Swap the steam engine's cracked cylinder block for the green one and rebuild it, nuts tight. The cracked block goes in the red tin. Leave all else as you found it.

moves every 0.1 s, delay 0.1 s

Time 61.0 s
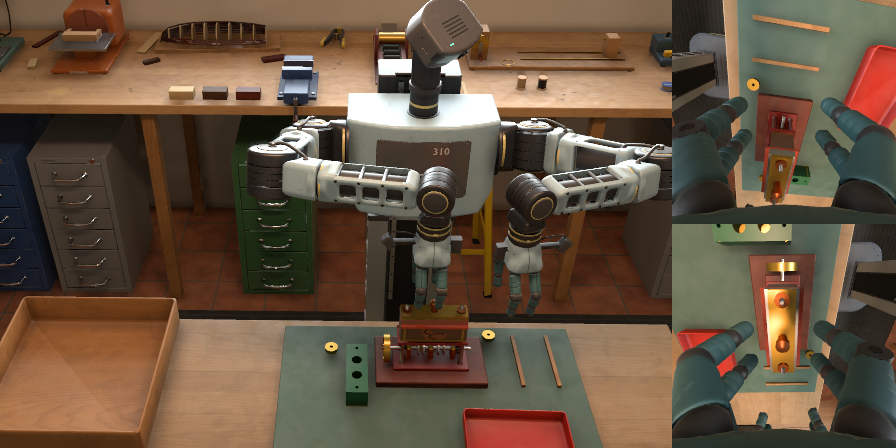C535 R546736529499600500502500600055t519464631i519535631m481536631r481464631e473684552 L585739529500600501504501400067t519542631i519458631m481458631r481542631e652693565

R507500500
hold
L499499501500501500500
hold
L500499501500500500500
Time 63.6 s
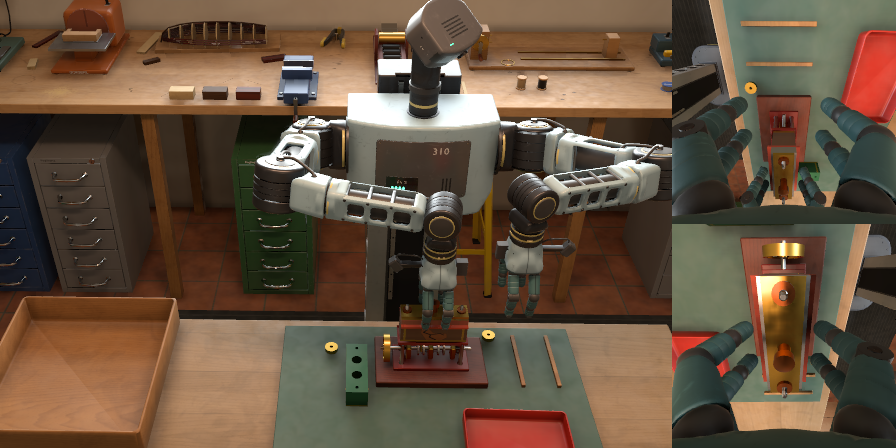C535 R547749529500600500502500600055t519464631i519535631m481536631r481464631e474690551 L585738528500600500498500400067t519542631i519458631m481458631r481542631e651693565

Rt500505500i500495500m500495500r500505500
Rt500505500i500495500m500495500r500505500
Rt500503500i500495500m500496500r500503500
Rt500508498i500488497m500487497r500513497
Rt500524491i500465485m500464484r500535485
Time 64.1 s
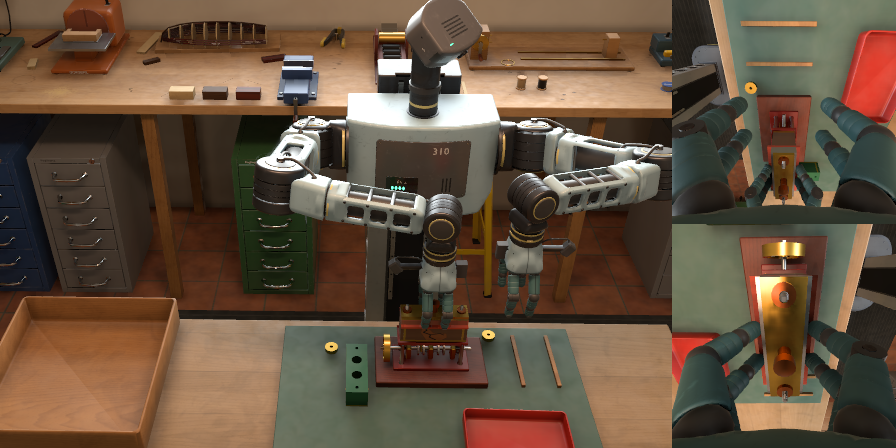C535 R547749529500600500502500600040t519473631i519529631m481528632r481472631e474690551 L585738528500600500498500400067t519542631i519458631m481458631r481542631e651693565

Rt500535482i500451470m500450468r500549469
R500499502t500529487i500458478m500457476r500542477
R500498502498500502500t500523491i500466485m500465484r500534485
R501496503497500503500t500516495i500475491m500473490r500525491
R500494503497500504500i500476492m500474491r500524491
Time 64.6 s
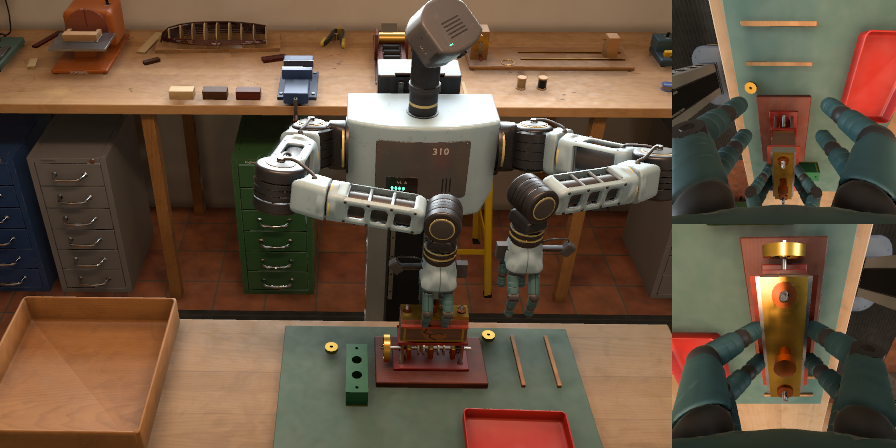C535 R547749529499600499502501600036t519475630i519527631m481527631r481475631e474690551 L585738528500600500498500400067t519542631i519458631m481458631r481542631e651693565

R500492502498500503500
R500487502
R500483502t500517495i500475491m500473490r500526491
R499479501501500498500
R498476500502500497500
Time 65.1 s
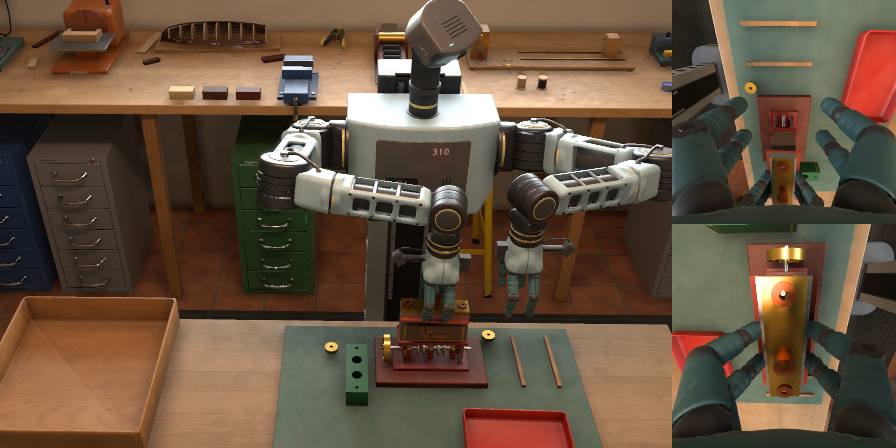C535 R547744529496600497502503600036t519474630i519527631m481527631r481474631e476687551 L585738528500600500498500400067t519542631i519458631m481458631r481542631e652692565

R497469498503500497500
R495466492502500498500
R487474477
R479489461 L498500501
R473502449t500516495r500525491 L494500501
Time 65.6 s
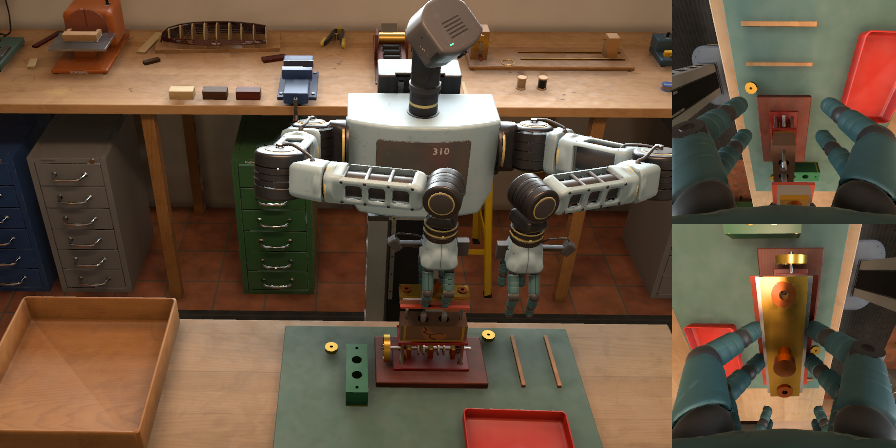C535 R544733522499600500502500600036t519475630i519527631m481527631r481475631e474685552 L585738528500600500498500400067t519542631i519458631m481458631r481542631e651693565

R471510445 L488500501
R471516446 L477500502
R473523450 L467500502
R477535458 L458501503e467492478
R482546467 L452501503
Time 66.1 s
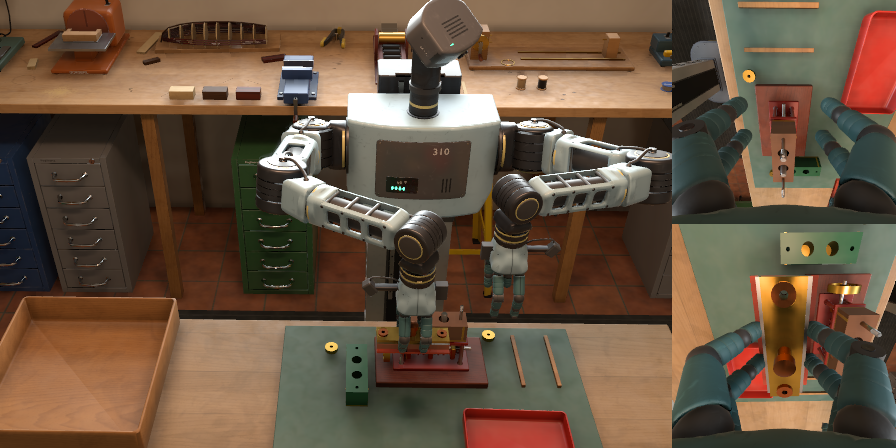C535 R532742498500600501502499600036t519474630i519527631m481527631r481474631e476691550 L574739528500600500498500400067t519542631i519458631m481458631r481542631e644691559

R487555477499500500500 L449501503
R491558485 L450502502
R494556491 L453502502
R496549494 L458501503
R497536496 L468500503
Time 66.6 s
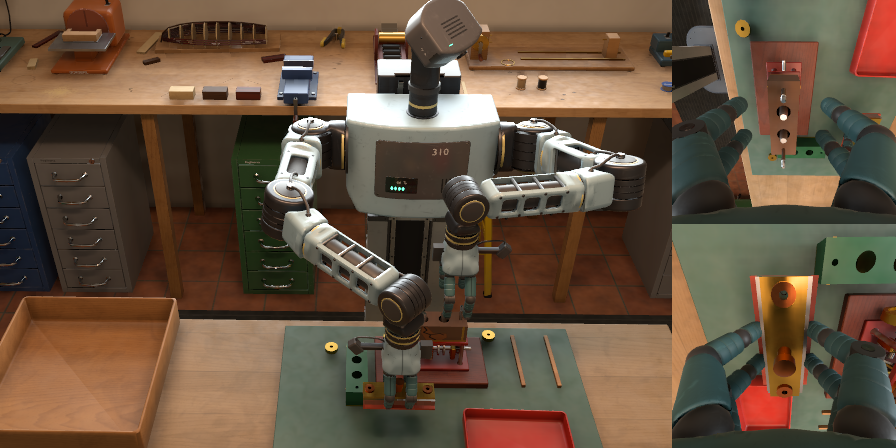C535 R528767490500600501502499600036t519474630i519527631m481527631r481474631e478704548 L553740529501600501498501400067t519542631i519458631m481458631r481542631e626689550

R498523498 L478500502499500500500
R499511500 L489500502
hold
hold
hold
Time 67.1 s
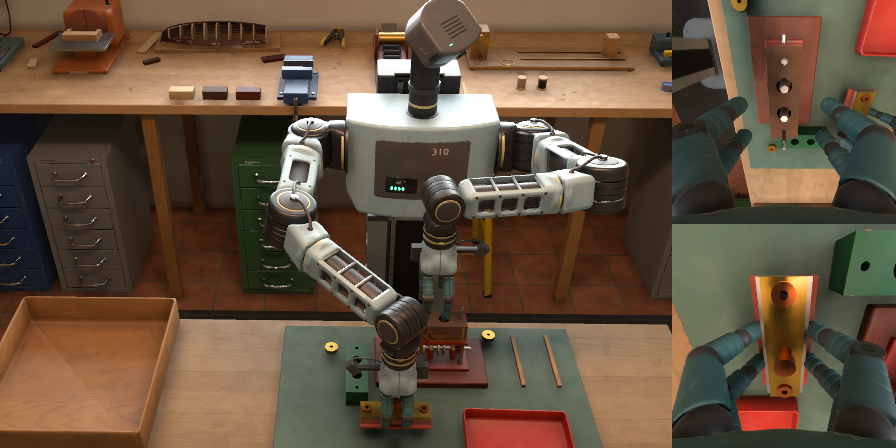C535 R527773489500600501502499600036t519474630i519527631m481527631r481474631e479707548 L547740529501600500498500400067t519542631i519458631m481458631r481542631e620688549

hold
hold
hold
R501497502 L501499501
hold
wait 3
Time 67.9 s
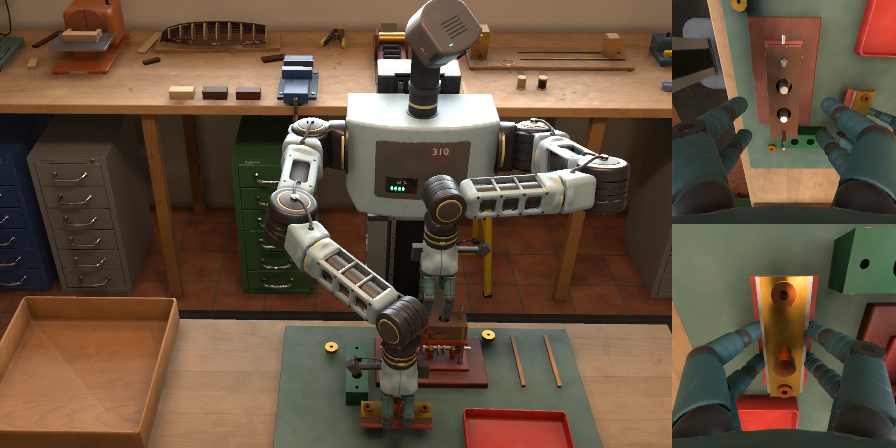C535 R528773489500600500502500600036t519474630i519527631m481527631r481474631e479707548 L547740529501600500498500400067t519542631i519458631m481458631r481542631e621688549

R500502501 L500503501
R501506501 L500507502
R501512502 L501515502
R501515502 L501520501500500501500
R500515502 L501522501
R500511502 L501519501
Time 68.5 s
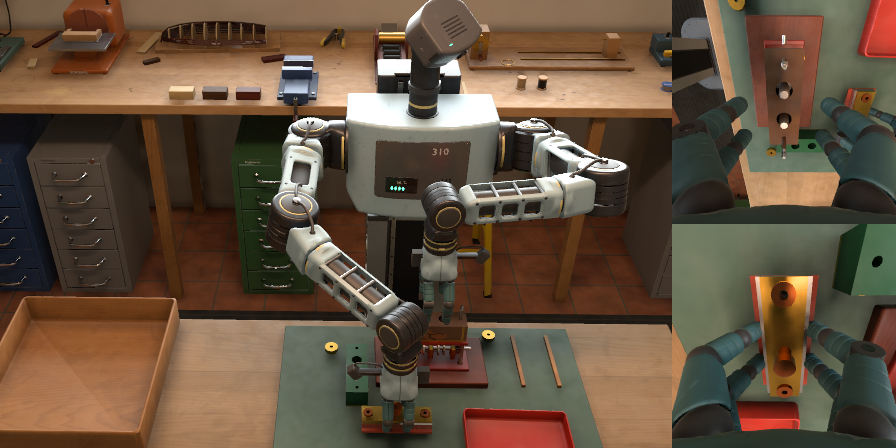C535 R528778489499600501502499600036t519474630i519527631m481527631r481474631e480710548 L547745529500600500498500400067t519542631i519458631m481458631r481542631e621691548

R500507502 L501515502
R500505502t500512497i500481495m500479494r500519494 L500512502
Rt500504499i500493498m500493498r500507498 L500508502
R500504502t500499500i500501500m500501500r500499500 L500506501t500495500i500505500m500505500r500495500
Rt500497500i500503500m500504500r500497500
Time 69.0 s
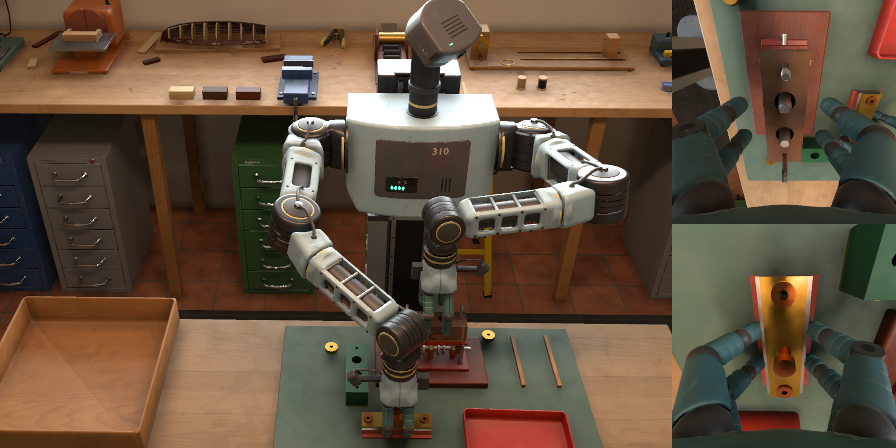C535 R528781489500600500502500600038t519474630i519527631m481527631r481474631e481711548 L548751529500600500498500400067t519542631i519458631m481458631r481542631e622694548

Rt500495500i500505500m500505500r500495500 L500501500t500495500i500505500r500495500
Rt500491500i500510500m500510500r500490500 Lt500495500i500505500m500505500r500495500
Rt500490500i500511500m500511500r500489500 Lt500495500i500505500m500505500r500495500
R499502501t500492500i500510500m500510500r500489500 Lt500499500i500501500m500501500r500499500
Rt500496501i500504501r500492501 Lt500489498i500518497m500518497r500482497
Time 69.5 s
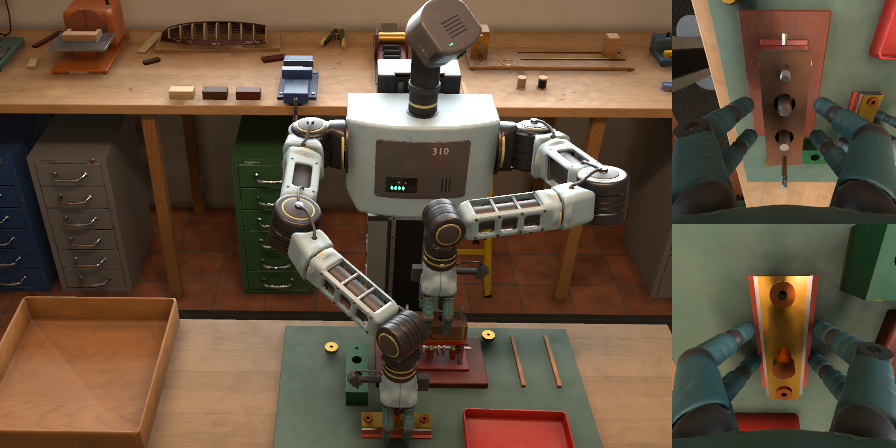C535 R528782489500600500502500600057t519464630i519536631m481535631r481465630e481711548 L548752529500600500498500400052t519534631i519466631m481465631r481534631e622694548

Ri500501501m500504501 Lt500499500i500502500m500502500r500498500
Rt500500501i500498501m500500501r500500501 Lt500487498i500519496m500519496r500481496
Rt500510499i500484498m500483499r500517498 Lt500504501i500494501m500495501r500505501
R500500501t500522496i500467492m500465492r500535492 L500499501m500494501
R500496501t500533489i500453480m500452480r500548480 L500494501t500506501i500492501m500492501r500507501
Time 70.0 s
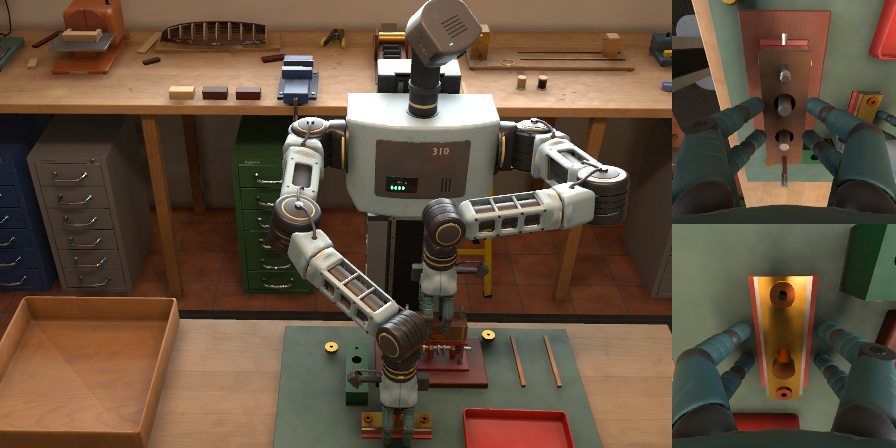C535 R528781489500600500502500600050t519467631i519533631m481534631r481467631e481711548 L548752529500600500498500400041t519529631i519472630m481472631r481529631e622694548

R500490501t500524492i500464485m500463485r500535485 L500487501t500502500i500496500m500496500r500504500
R499478501t500516496i500475492m500474491r500526491 L500476500i500499500m500499500r500501500
R500466502t500509499i500485496m500484496r500517496 L500467502i500501500r500499500
R500458504t500502500i500495499m500494499r500506499 L500461503
R501456505500501500500t500502500r500507499e497478502 L504461503
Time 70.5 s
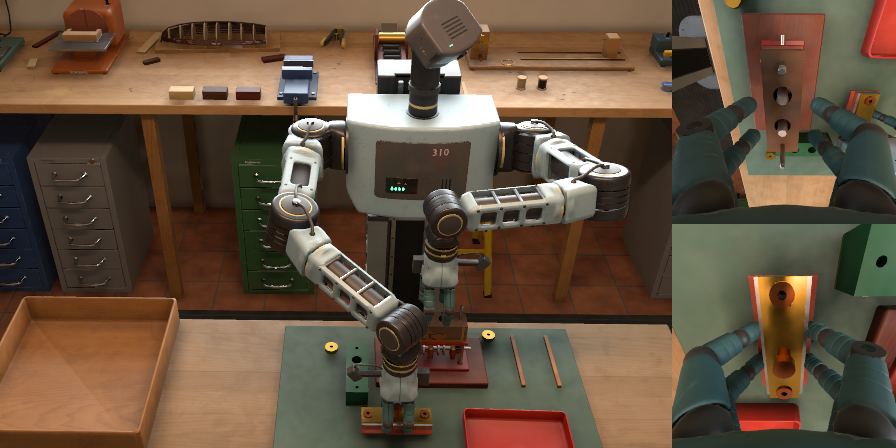C535 R528774489500600500502500600037t519473630i519526630m481527630r481474630e479706548 L548743529500600500498500400049t519532631i519467631m481467631r481533631e622689549

R501458508500507500500t500520493i500469488m500468487r500532487e496477502 L529473502
R502461513500514500500t500530488i500457478m500457477r500544476 L556488502
R504463518500520500500t500529487i500457476m500456475r500544474 L572499504e561504526
R506464521500522500500t500529487i500457475r500544473 L572506504e560509530
R505465523500523500500t500529487i500456474m500455473r500545473 L567514505
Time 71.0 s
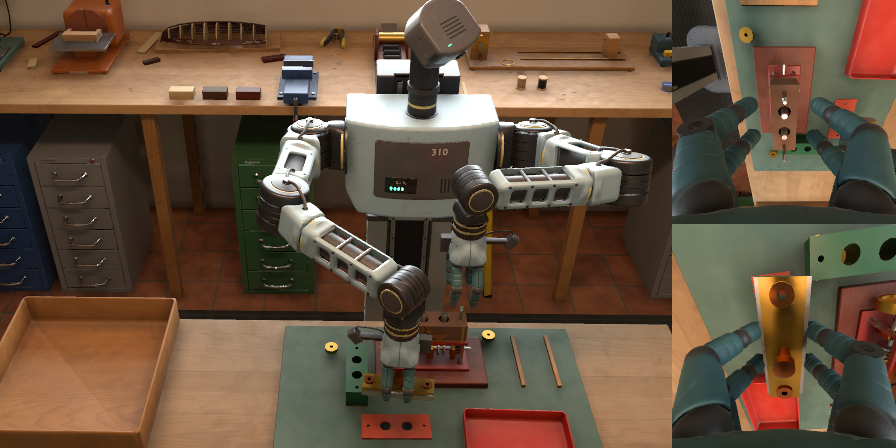C535 R529756494500600500519500598035t519475630i519526630m481526630r481475630e475696549 L566735529499600499498499400048t519532631i519468631m481467631r481532631e641689557

R504466524501524500500t500530487i500455473m500454472r500545472 L561523504
R505468526501525500500t500530486i500454472m500453471r500546471 L556533503
R508471528501525500500t500531486i500453471m500453470r500547470 L551541503
R513476530500525500500t500532485i500453470m500452469r500547469 L545548503
R516482533500524500500i500452469m500451468r500548468 L538553503
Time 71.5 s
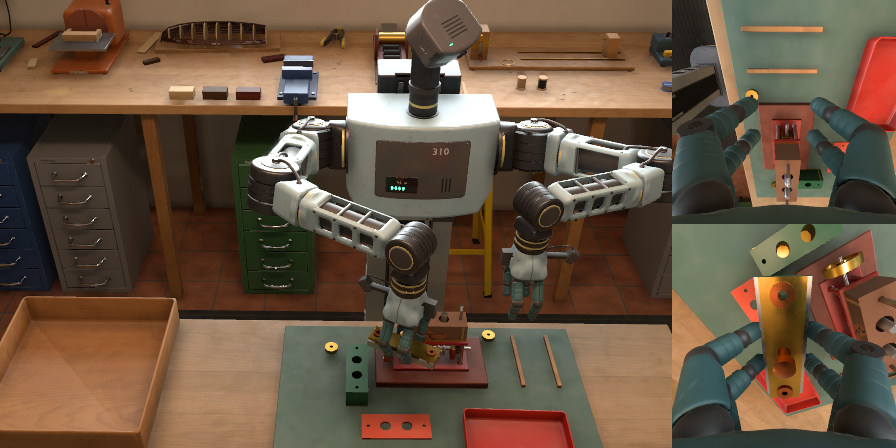C535 R532743505500600500554500584035t519475629i519526630m481526630r481475630e471688552 L592748530499600500498500400048t519532631i519468631m481467631r481532631e659699572

R519489534500522500500t500533484i500451468m500451467r500549467 L526558503
R521494535501521499500i500451466m500450465r500549465 L515559502
R521498534501519499500t500534483i500450465m500449464r500550464 L506553502e500515500
R520499532501518499500 L501544501e497510496
R516500526500514500500t500535482i500449463m500448462r500551462 L499532501
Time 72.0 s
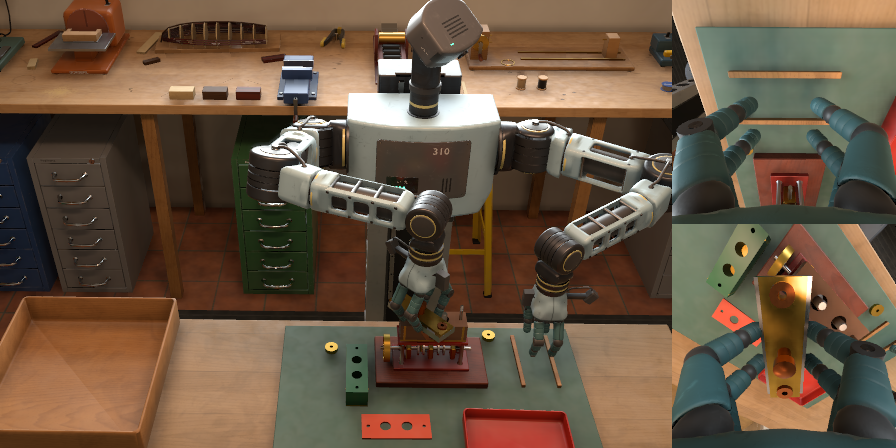C535 R541739519500600500578501562035t519475629i519526630m481526630r481475630e472684553 L602773531500600501498501400048t519532631i519468631m481468631r481532631e662707576

R511500519500510500500t500536481i500448462m500448461r500552461 L499522502
R506499511i500448461m500447460r500552460 L499513502
Rt500537480i500447459m500447458r500553458 L498507501t500506500i500494500m500494500r500506500
Lt500509500i500491500m500491500r500509500
Rt500538479i500446457m500446456r500553456 L499501501m500492500
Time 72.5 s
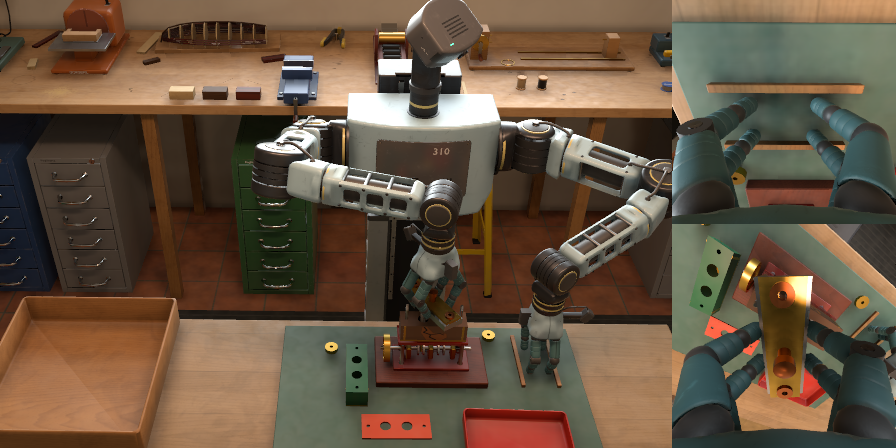C535 R545739525499600500585501553035t519475629i519526630m481526630r481475630e474683553 L602781531500600500498500400053t519535631i519466631m481465631r481534631e662708575

Rt500538478i500446456m500445455r500554455 Lr500507500
R499499501t500539478i500446455m500445454r500554454 Lr500505500
Li500498500m500497500
Li500498500r500503500
Li500497500m500497500r500502499
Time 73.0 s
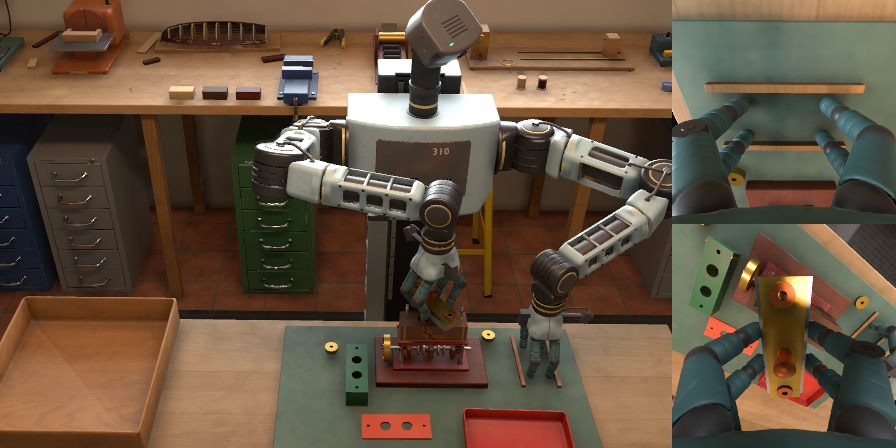C535 R545740525500600500585500553034t519475629i519526630m481526630r481475630e474683553 L602781531500600500498500400065t519541631i519460631m481460631r481542631e662708575

R499497501 L499499501m500497500
R499493501 L499495501m500497500r500500499
R497488500 L499488501i500499500r500499500
R488486495500494500500 L499476501i500501500m500500499
R477488488500486500500 L499467501m500501500r500499501
R463496479500477500500 L497462498
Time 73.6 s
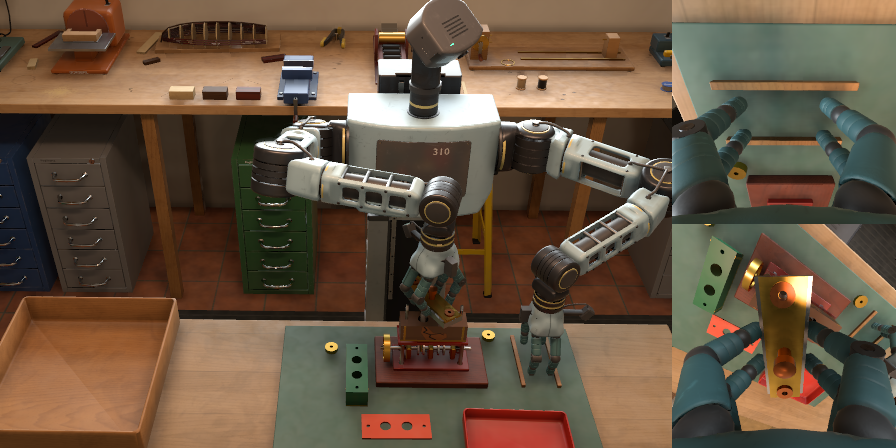C535 R543736524500600500583500556034t519475629i519526630m481526630r481475630e471683553 L602776531499600500498500400067t519541631i519458631m481458631r481542631e662706576

R453503472500472500500 L494463495500503500500
R447507468500468500500 L490468488500514500500
R445508468500467500500 L486475482500527500500
R445508468499466500500 L482482476500537499500e480491475
R445510468499466500500 L480486473500541499500e478491474
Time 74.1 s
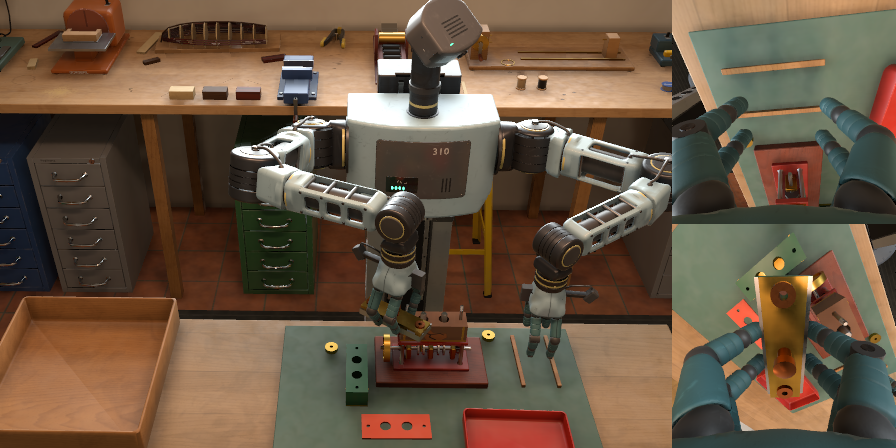C535 R522738510500600500550499587034t519475629i519526630m481526630r481475630e459689556 L598762526499600500477500403066t519541631i519459631m481459631r481542631e659702571

R446513468499465501500 L480488473500539500500
R449520470499466501500 L481490475500535500500
R457531475499476501500 L486492481499527500500
R465542480499487500500 L491495488499518500500
R474552486499495500500 L495497495499509500500
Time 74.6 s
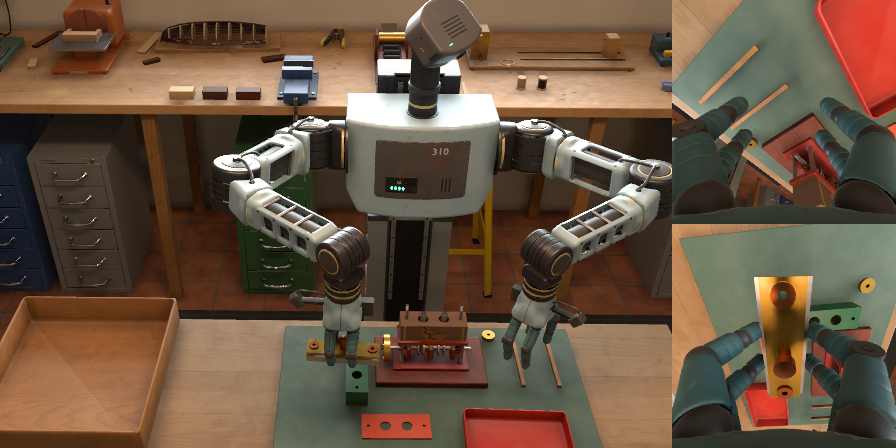C535 R500748497500600500505500600034t519475629i519526630m481526630r481475630e452696557 L590758514500600501431501428066t519541631i519459631m481459631r481542631e650700562

R481556489
R485555492 L500499501
R489550494e505518496
R492540496e505514496
R496530498
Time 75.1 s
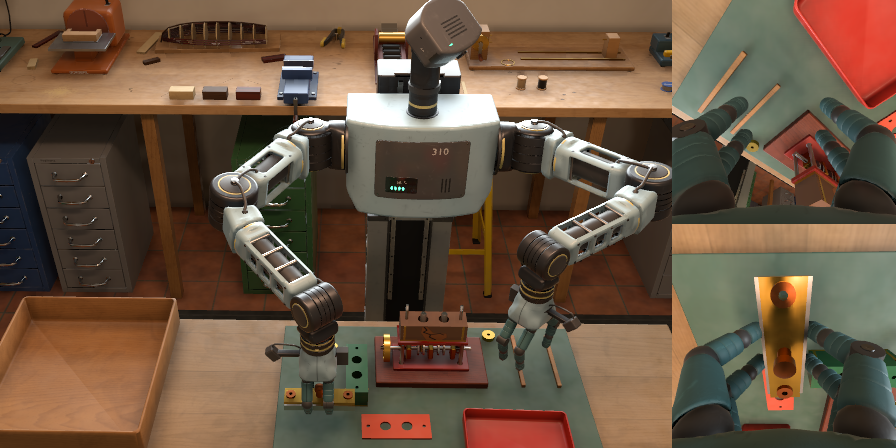C535 R492772492501600500502500600034t519475629i519526630m481526630r481475630e452706557 L589757513500600500427500431066t519541631i519459631m481459631r481542631e649700561

R499521500
R500515501
R500509501
R500505502
R501502502
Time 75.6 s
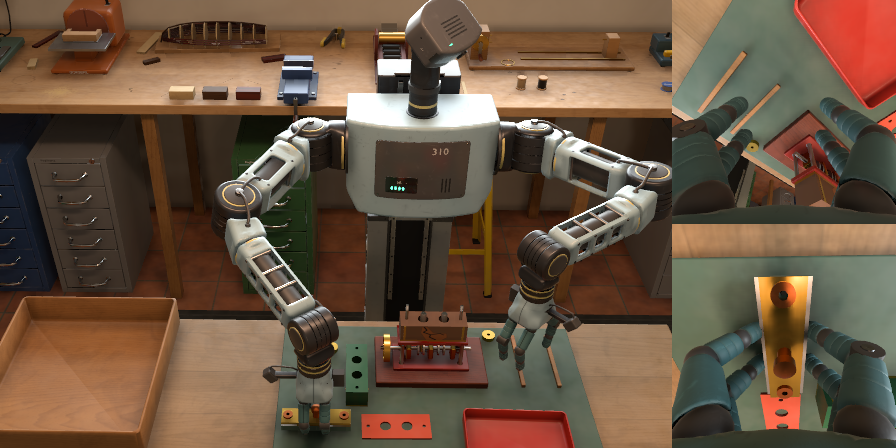C535 R491781491500600500502500600034t519475629i519526630m481526630r481475630e453709556 L589757513500600500427500431066t519541631i519459631m481459631r481542631e649700561

R501501502t500531486i500453470m500453469r500547469
Rt500511497i500481494m500481494r500519494
Rt500499500i500501500m500501500r500499500
Rt500497500i500503500m500503500r500497500
Rt500496500i500506500m500506500r500496500
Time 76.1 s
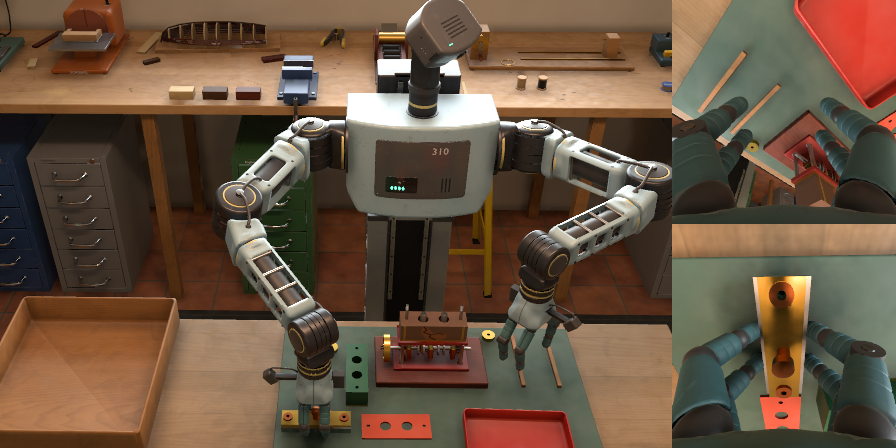C535 R491781491500600500502500600039t519471630i519527630m481527630r481472631e453709556 L589757513500600500427500431066t519541631i519459631m481459631r481542631e649700561

R500501502t500491500i500511500m500511500r500491500
Rt500490501i500513501m500513501r500489500
Rt500494501i500513501m500513501r500489500
Rt500499501i500511501m500511501r500496501
Rr500500501
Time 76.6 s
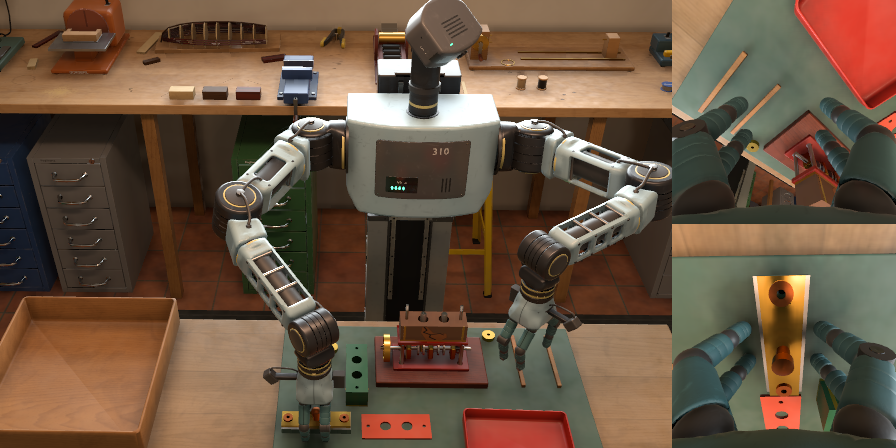C535 R491781491500600500502500600059t519462631i519537631m481538631r481461631e453709556 L590757513500600500427500431066t519541631i519459631m481459631r481542631e649700561

R500501502r500502500
R500497502r500502500
R500491502
R500481501i500500501m500499500
R500472501i500496500m500495500
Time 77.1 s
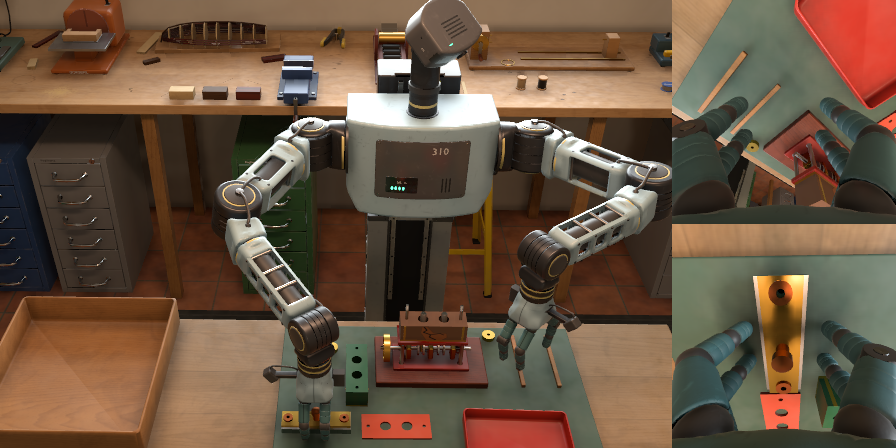C535 R491779491501600499502501600064t519463631i519543631m481543631r481463631e453708556 L589757513500600500427500431066t519541631i519459631m481459631r481542631e649700561

R500467502i500494500
R500466501m500496500
R500473501
R500481501
R500490501
